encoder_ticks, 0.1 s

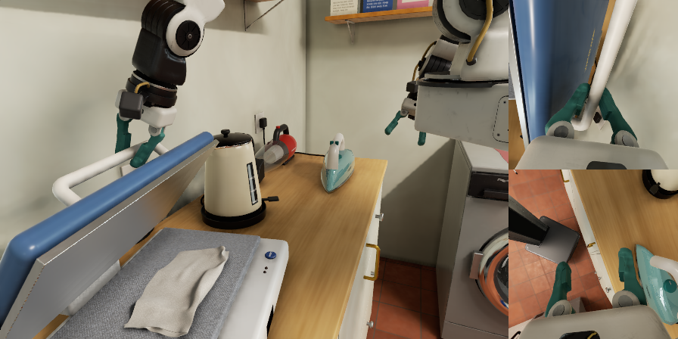R joints 8 44 18 119 -137 -31 -166, 370 -16 201, -14 54 -83, 76 60 25, 70. L joints 47 39 -30 106 -121 -21 27, 220 649 280, 17 41 -89, 51 74 44, 9. Torso joints 881. Camera -292 627 409, 90 -30 -32, -33 -94 -5
2140,2550,2257,3404,494,1694,158,70,2585,2487,1706,3254,676,1807,2352,9,881

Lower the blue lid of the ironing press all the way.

2141,2550,2258,3406,494,1695,156,70,2693,2436,1826,3345,796,1890,2170,2,881
